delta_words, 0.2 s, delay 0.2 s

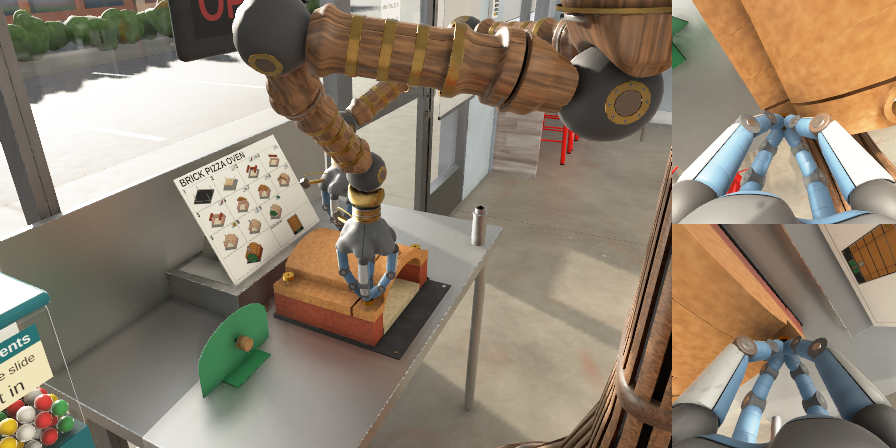R 0 652 1352, 0 100 0, 42 0 91, 3, tips 0 -12 177, 10 -1 177, 1 10 178, -9 -1 177. L 47 650 1004, 0 100 0, 18 1 98, 7, tips 0 13 180, 13 1 180, 0 -13 179, -13 0 179. Base. Camera 787, -2 43 90, 100 4 0

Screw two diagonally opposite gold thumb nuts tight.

R down 1 near 1 ccw 36 close 3t500509495i487501492m499486491r513501492 L up 1 ccw 31 close 2t500498499i499499499m500501500r501499500 B500500500
